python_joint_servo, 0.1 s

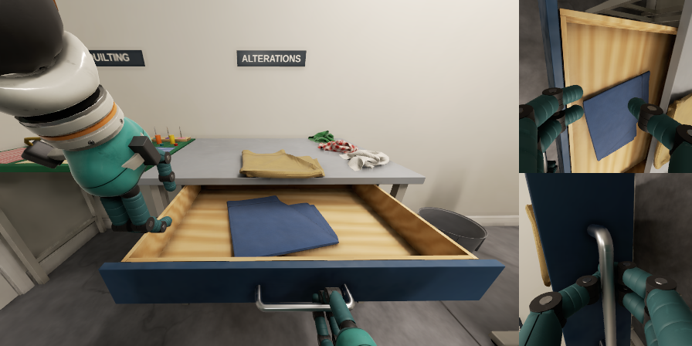R joints 53 37 -102 111 -40 -99 -65, 387 -113 678, 94 -1 -35, -35 0 -94, 0, tips 0 -3 143, 12 1 144, -12 1 144. L joints 105 65 -100 139 -136 76 109, 435 154 850, 52 0 -85, 85 0 52, 45, tips 0 32 146, 12 -31 146, -12 -30 147. Torso joints 430. Base. Head 0 23. Camera 196 0 1001, 92 0 -39, 0 -100 0
right.servo_j([0.928, 0.637, -1.782, 1.943, -0.692, -1.722, -1.136])
right.gripper.move(0.000)
right.move_thumb(0.000, -0.003, 0.143)
right.move_index(0.012, 0.001, 0.144)
right.move_middle(-0.012, 0.001, 0.144)
left.servo_j([1.827, 1.133, -1.737, 2.435, -2.378, 1.326, 1.909])
left.gripper.move(0.045)
left.move_thumb(0.000, 0.032, 0.146)
left.move_index(0.012, -0.031, 0.146)
left.move_middle(-0.012, -0.030, 0.147)
torso.move(0.430)
base.move(0.000, 0.000, 0.000)
head.move(-0.002, 0.400)

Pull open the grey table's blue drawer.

right.servo_j([0.918, 0.635, -1.792, 1.953, -0.703, -1.735, -1.138])
right.move_thumb(0.000, 0.018, 0.130)
right.move_index(0.012, -0.013, 0.136)
right.move_middle(-0.012, -0.014, 0.136)
left.servo_j([1.828, 1.134, -1.736, 2.438, -2.379, 1.329, 1.911])
left.move_middle(-0.012, -0.031, 0.147)
